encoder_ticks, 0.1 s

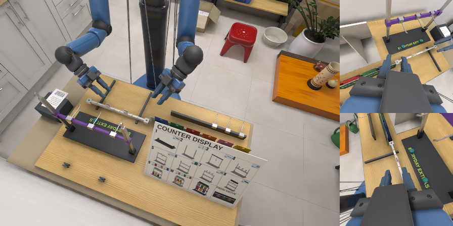R joints 5 8 104 47 -95 -65, 524 -96 1007, 24 70 -67, 95 -32 0, 32. L joints 10 11 119 35 -96 -35, 567 167 1100, 54 -49 -68, -65 -76 4, 29. Torso joints 762. Base. Camera 985 257 1763, -48 -4 -88, -18 98 5
2109,2135,3236,2577,964,1306,32,2157,2173,3403,2451,959,1655,29,762,0,0,2048

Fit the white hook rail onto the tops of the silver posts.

2049,2185,3136,2563,989,1271,32,2262,2151,3414,2587,916,1532,62,762,0,0,2048
